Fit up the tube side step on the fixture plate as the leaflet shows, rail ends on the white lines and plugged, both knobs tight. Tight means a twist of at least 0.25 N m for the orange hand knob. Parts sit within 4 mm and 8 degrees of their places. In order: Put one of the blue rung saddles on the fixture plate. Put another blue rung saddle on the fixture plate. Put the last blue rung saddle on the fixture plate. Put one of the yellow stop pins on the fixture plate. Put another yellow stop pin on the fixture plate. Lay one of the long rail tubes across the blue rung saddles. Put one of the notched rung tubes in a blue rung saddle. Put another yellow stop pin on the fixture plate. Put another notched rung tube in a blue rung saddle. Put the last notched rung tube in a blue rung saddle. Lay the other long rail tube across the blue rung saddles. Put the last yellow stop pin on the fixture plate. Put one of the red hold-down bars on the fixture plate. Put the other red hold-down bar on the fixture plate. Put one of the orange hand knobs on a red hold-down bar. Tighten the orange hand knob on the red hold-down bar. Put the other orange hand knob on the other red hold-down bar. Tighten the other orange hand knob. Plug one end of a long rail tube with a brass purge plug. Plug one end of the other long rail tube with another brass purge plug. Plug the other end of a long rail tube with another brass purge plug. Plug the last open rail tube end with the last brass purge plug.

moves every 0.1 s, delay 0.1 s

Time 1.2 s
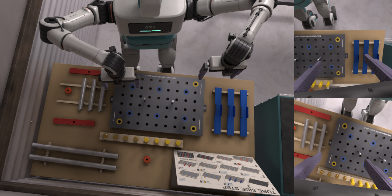C576 R469758328500600500600500505128e406703367 L573746335500600500600500504128e610697397

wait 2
L502499501
L505498501499502500500
L508496502498503500500e502499507
L510495503498503500500e502497510
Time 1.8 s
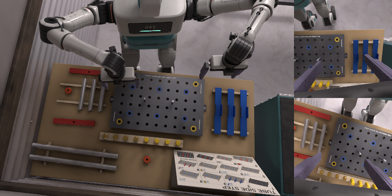C576 R469758328500600500600500505128e406703367 L575745336500600498600500502128e611697399

L513494505498504499500e504498512
L517493506498505499500e505499514
L521493507497505499500e506500517
L524493508497506500500e508502520
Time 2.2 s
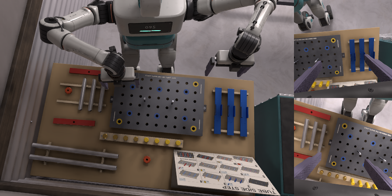C576 R469758328500600500600500505128e406703367 L580742338500600495600499496128e613697404

L526495510497506500500e509503522
L528496511497506500500e510505523
L530498513497507500500e511507524
L531500515497509500500e511509525
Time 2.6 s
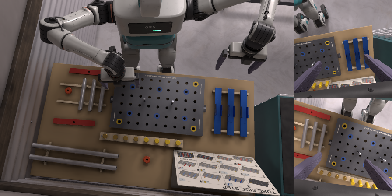C576 R469757328500600500600500505128e406703367 L594740343499599490599499485128e618700416

L530502516497510501500e511511526
L529504516497511501500e512514525
L528507517497512501500e512517524
L525511517497514502500e512520524
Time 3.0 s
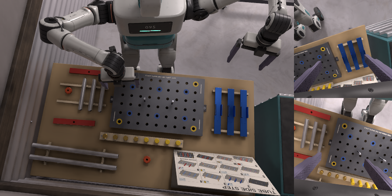C576 R469758328500600500600500505128e406703367 L607742350495599485595500469128e624706427

L522514516497516503500e512523522
L519516514496517503500e512525518
L515519512496519503500e511526516
L510521510495521503500e510527513
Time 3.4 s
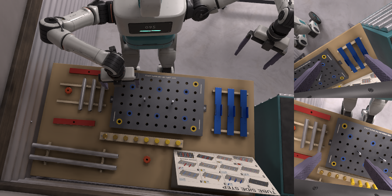C576 R469758328500600500600500505128e406703367 L615749356485597481584502445128e629718436

L505523507495523502500e510529509
L500523504494525502500e510529503
L496523501494527502500
L492522498493528501500e508528495
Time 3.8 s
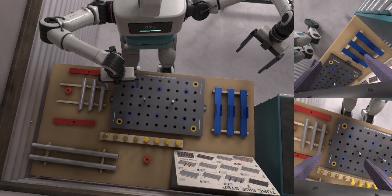C576 R469757328500600500600500505128e406703367 L615759358474594480557498418128e634731438

L487521495492529501500e507527491
L484519492492530500500e507527487
L481518491491531499500e506524483
L478517490491532498500e505520480
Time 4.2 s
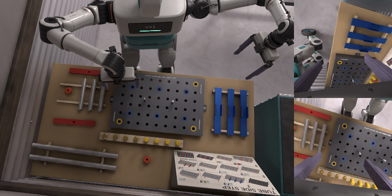C576 R469757328500600500600500505128e406703367 L609768355465592482516487402128e637742433

L476516488492532498500e503516477
L474515488493531497500
L473516488493530496500
Re499500500 L474514489494530495500e499505472
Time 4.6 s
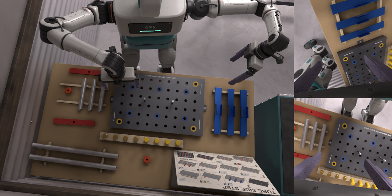C576 R469757328500600500600500505128e406703367 L597775350462592489468476408128e638748422

L474512490494529494500e497501473
Re500500500 L474511490494531492500e497495472
L477510492495529492500e496494474
L483506494495526492500e495492478
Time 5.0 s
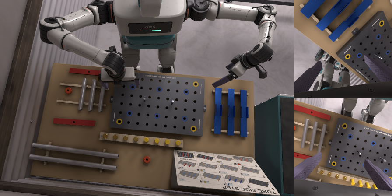C576 R469758328500600500600500505128e406703367 L587779346469595497430475433128e636747410

L485506495496524492500e495490480
L488504496496522491500e494487481
L490503497497520491500e495487485
L493503497497518492500e494485487
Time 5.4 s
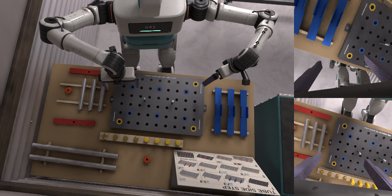C576 R469757328500600500600500505128e406703367 L581781344482598500409483462128e634742401

L495502497498516493500e495486490
L497501498498515493500e495488491
L498501499499513493500
L499500499499511494500e496490494
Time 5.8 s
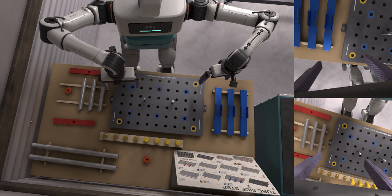C576 R469758328500600500600500505128e406703367 L580782343492600500402492482128e632737398

L500500499499508495500
L500499499499506496500e497492497
L500500500500505498500
L500500500500503499500
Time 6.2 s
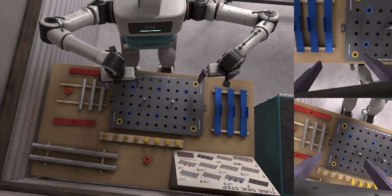C576 R469758328500600500600500505128e406703367 L580782343499600500400499495128e630733396

hold
hold
B500500501
B499500507
B499500518
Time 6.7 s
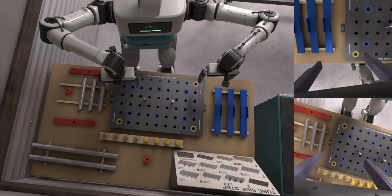C576 R469758328500600500600500505128e406703366 L580782343500600500400500495128e631733397

L501500500 B498500530
R501500500 B497500540
R501500500 L501500501 B496500550
B496500558
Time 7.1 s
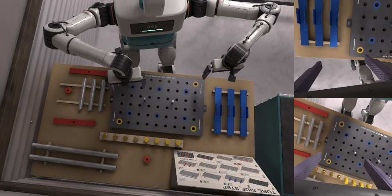C576 R480758326500600500599500515128e415703357 L589782352500600500401500485128e634733413

R501500500 B495500565
R501500500 L501500500 B495499571
B494499576
B494500578
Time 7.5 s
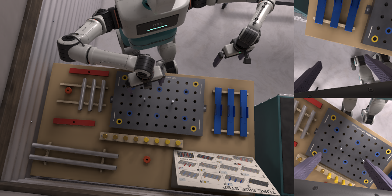C576 R502758327500600500594500535128e433703343 L603782375500600500406500466128e635734445

B494500578
B495499577
B495499574
B495500569
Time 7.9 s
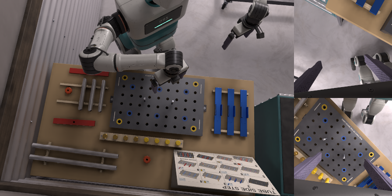C576 R526757333500600500583500556128e455703332 L614782403500600500417500445128e628734478

B495500564
B496500557
B497500548
B497500537
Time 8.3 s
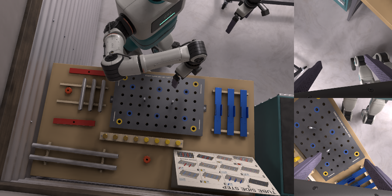C576 R544757342500600500571500570128e473703328 L617782427500600499429499430128e618734502

L500500499 B498500527
R499500499 B499500516
R499500499 L500500498 B502500508
B512500511
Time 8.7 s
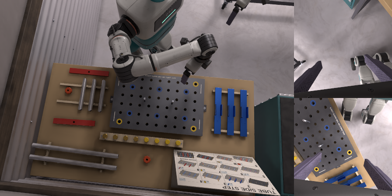C576 R551757346500600500566500575128e479703327 L617782436500600500434500425128e614734509

B527500523
L502501500 B542501535
B550502542
B550502542
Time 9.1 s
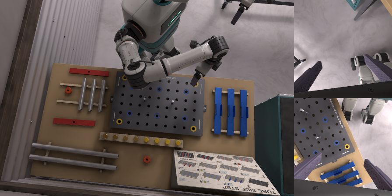C576 R568757342500600500560500580128e502703316 L627782437500600500440500420128e620733510

B542501535
B527501523
B510501509
B501500496
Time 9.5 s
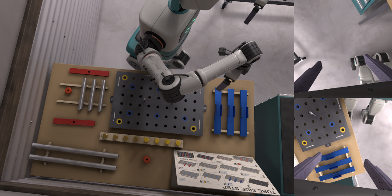C576 R590758338499600500553500585128e522703309 L640782439499600500447500415128e624734511

L498499500 B499500485
B501500476
R500501498 B503500468
B504500460
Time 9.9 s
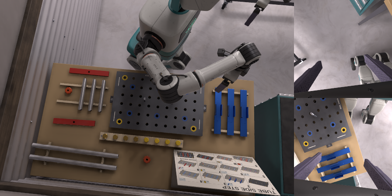C576 R585758335500600500557500582128e514703309 L640782433500600500443500418128e630733503

L500500499 B505500452
L500500499 B506499445
L500500499 B506499439
B507500433
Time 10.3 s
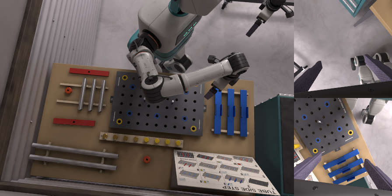C576 R572758325500600500569500573128e497703309 L642782413500600500431500427128e643733482

B507500428
R500500500 B507500424
B507499421
B508499419
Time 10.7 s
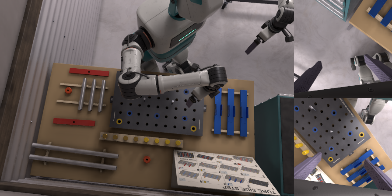C576 R551758314500600500583500556128e474703315 L639782384500600500417500444128e656733450

B508499418
L500500499 B508500419
B508500420
B507499422
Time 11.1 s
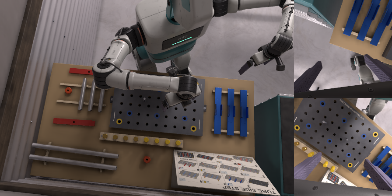C576 R526758307500600500594500534128e451703327 L628782353500600500406500467128e661733413

B507499426
B507500430
B506500435
L501500501 B505500442
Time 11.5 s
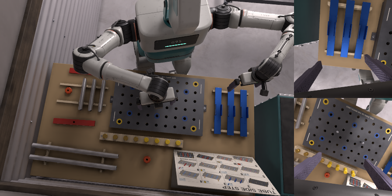C576 R502758306500600500599500512128e434703342 L612782328500600500401500488128e658733381

B505499449
B504500456
B503500464
R501500500 B503500473
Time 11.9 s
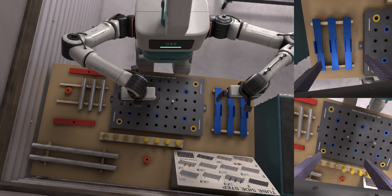C576 R486758309500600500600500497128e426703353 L598782315500600500400500503128e652733362

L501500501 B502500482
B501500490
R501500500
hold
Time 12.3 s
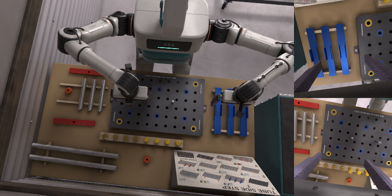C576 R481758310500600500600500492128e424703356 L594782311500600500400500508128e650733357

hold
hold
R498501500500501500500 L500502500500500500488
R491503497500509500500 L500511501
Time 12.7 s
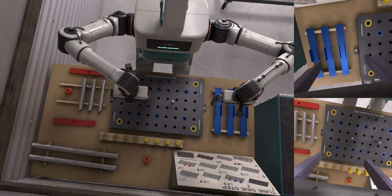C576 R481758310500600500600500492128e424703356 L594782311500600500400500508128e650734357

R483506494500519500500 L500522501500500500460
R477509492500531500500 L500533501500501500460
R474510492500541500474e489500510 L501540501500501500460
R473510492500546500500e490498512 L501536502500501500471
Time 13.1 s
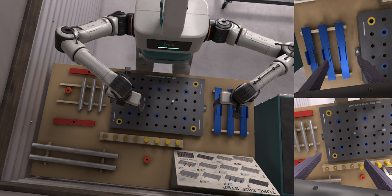C576 R472761307500600500587500450128e419704359 L594795311500600500400500509065e652738358

R473510491500547500460e491499511 L500526501
R472510491500548500461e492501509 L500514500
R471511491500548500460e492501508
R472511491500548500475e493500508
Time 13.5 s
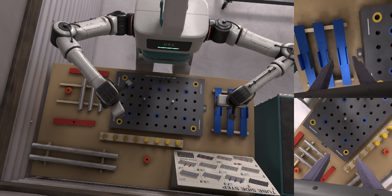C576 R460766303500600500532500405056e416704363 L594803312500600500400500509056e653740359

R472510491500548501487e493502506
R472510491500548501500e490509503
R472511491500548500500e488514501
R472511491500548500500e489513501
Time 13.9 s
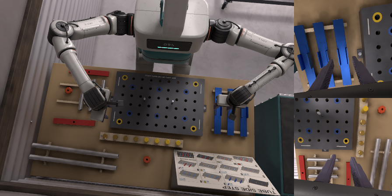C576 R448770299501600500461500408043e412708365 L594803312500600500400500509056e653741359

R472510491500548501500e490513500
R473510492500547501500e491512500
R474511492500544500500
R475510492500534500500
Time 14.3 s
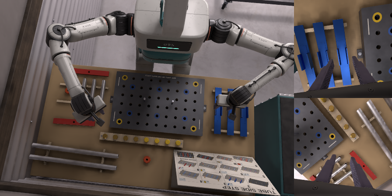C576 R436775295501600500411501454043e408713365 L594803312500600500400500509056e653740359

R478508493500522501500e494511499
R487505496500510501500
hold
R500499500499500500500
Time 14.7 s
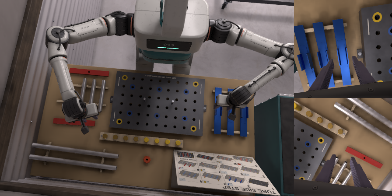C576 R430777293500600500404500474043e406716364 L594803312500600500400500509056e653740359

R501499500
R500500500500500500500
L500502500
L500510499
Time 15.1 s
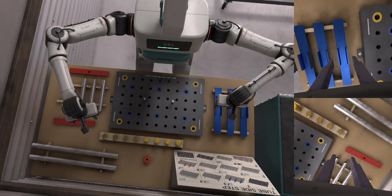C576 R430777293500600500404500474043e406716365 L594803312500600500400500509056e653740359

L499518499
L499523499
L499524499
L500520500
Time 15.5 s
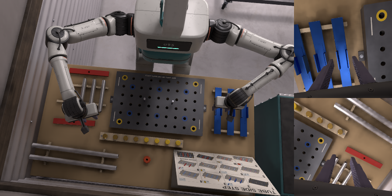C576 R430777293500600500404500474043e406716365 L594812311500600500400500509056e653743358

L500514500500500500460
L500508500500500500460
L500504500500500500460
hold
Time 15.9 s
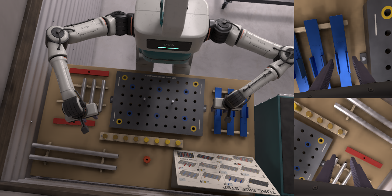C576 R430777293500600500404500474043e406716365 L594816311500600500400500509042e653744358

L500500500500500500460
L500500500500500500490
L500500500500500500490
L500500500500500500490
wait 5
Le501509500
hold
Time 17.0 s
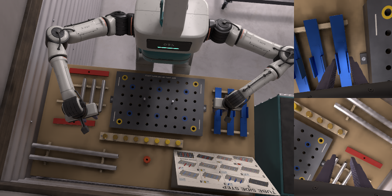C576 R430777293500600500404500474043e406716365 L594816311500600500400500510036e653746358

Le501511500
L500493500
L500482500
L495467500
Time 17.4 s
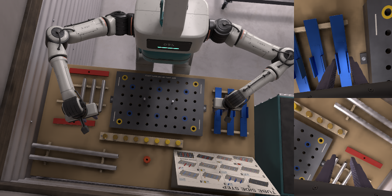C576 R430777293500600500404500474043e406716365 L594814311500600500400500509036e653748358

L487454501
L471452503
L454462505500500500500
L442477506
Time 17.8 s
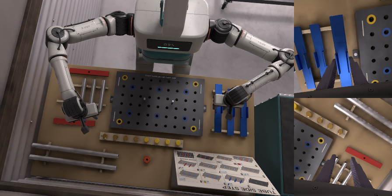C576 R430777293500600500404500474043e406716365 L588798312500600500400500509036e650743352

L436490507
L433497508e454488459
L432499508e449486463
L432499508e444488467
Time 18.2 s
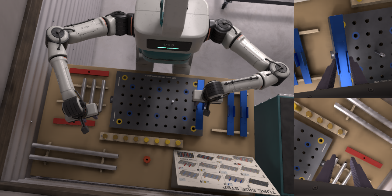C576 R430777293500600500404500474043e406716365 L557792315501600500400501509036e626736330

L433500507e441491472
L433500507e440491478
L433500507
L432500507
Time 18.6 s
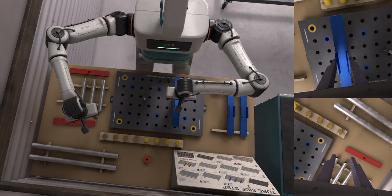C576 R430777293500600500404500474043e406716365 L528792319501600501400501509036e599732320

L432500507
L432500507e435496502
L432501507e435497508
L435507506e439503512
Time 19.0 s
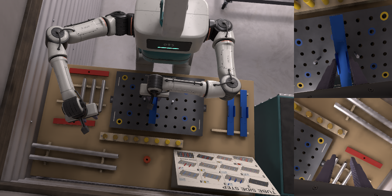C576 R430777293500600500404500474043e406716365 L499792323501600501400501509036e569731320

L440517505e444509515
L455525503
L475527500e478522505
L490522498e493523499
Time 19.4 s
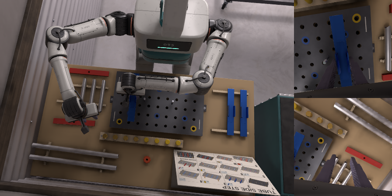C576 R430777293500600500404500474043e406716365 L476800326501600501400501509036e550737325

hold
L500502498
hold
hold
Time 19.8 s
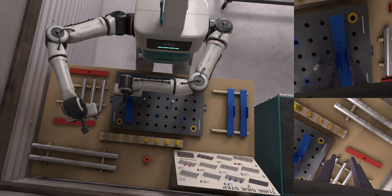C576 R430777293500600500404500474043e406715365 L475805325500600500400500509036e550740325

hold
L500506500
L500512501
L500514501
L500512500
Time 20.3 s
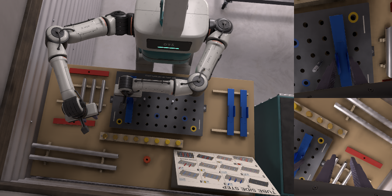C576 R430777293500600500404500474043e406715365 L475808325500600500400500509036e550743324

L500511500
L500510500
L501506500
hold
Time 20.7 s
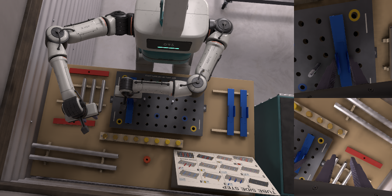C576 R430777293500600500404500474043e406715365 L475813325500600500400500509036e550745324

L500501500
L500501500
L500502500500500500520
hold
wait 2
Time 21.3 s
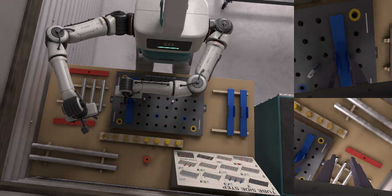C576 R430777293500600500404500474043e406715365 L475813325500600500400500509052e550745324

L500500500
hold
L500497500
L500487500
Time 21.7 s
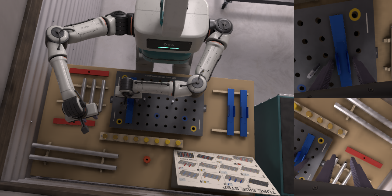C576 R430777293500600500404500474043e406715365 L475813325500600500400500509056e550745324

L501473500
L509459499e508477499
L519451497e517472497
L537458495
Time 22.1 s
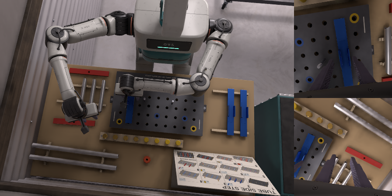C576 R430777293500600500404500474043e406716365 L479797324500600500400500509056e554736323

L552473494
L562489493
L566500493e563501490
L567505493
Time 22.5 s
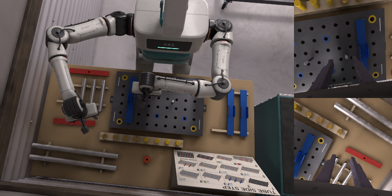C576 R430777293500600500404500474043e406716365 L504790322499600500400499509056e579734318

L567507493
L567507493
L567507493e565508513
L567507493
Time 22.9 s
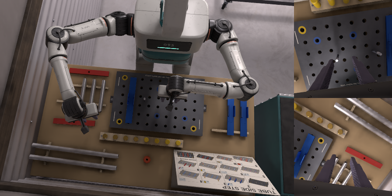C576 R430777293500600500404500474043e406716365 L532792318499600500400499509056e607738321

L567507493
L567507493
L567506493
L567506493e550507541
